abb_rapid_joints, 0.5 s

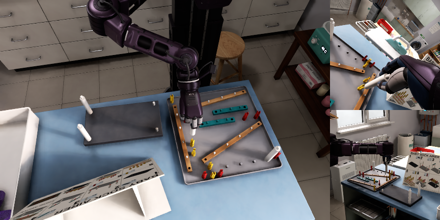R joints 88 52 -102 111 45 -64 76, 537 -175 175, 3 0 -100, 100 -4 3, 11, tips 13 26 104, 20 50 105, 6 50 105, -8 35 48, -18 35 43. Torso joints 771. Base. Camera 879 -307 809, -53 7 -84, 17 99 -3
MoveAbsJ [88.1,52.0,-102.1,111.4,45.1,-63.6,76.0], vmax, fine, tool0;
g_MoveTo 11.0;
Set_thumb [13.1,26.3,104.2];
Set_index [20.3,49.9,105.2];
Set_middle [5.8,50.0,105.2];
Set_ring [-8.4,34.9,47.6];
Set_little [-18.3,34.7,43.1];
Set_torso [771.0];
Set_base [0.0,0.0,0.0];

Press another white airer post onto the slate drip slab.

MoveAbsJ [85.3,71.9,-105.8,117.9,41.5,-52.7,68.1], vmax, fine, tool0;
g_MoveTo 0.0;
Set_thumb [13.9,36.9,101.0];
Set_index [19.1,44.2,103.3];
Set_middle [5.3,45.0,103.2];
Set_ring [-8.8,34.4,48.3];
Set_little [-17.7,33.9,43.7];
Set_base [-0.1,0.0,0.0];
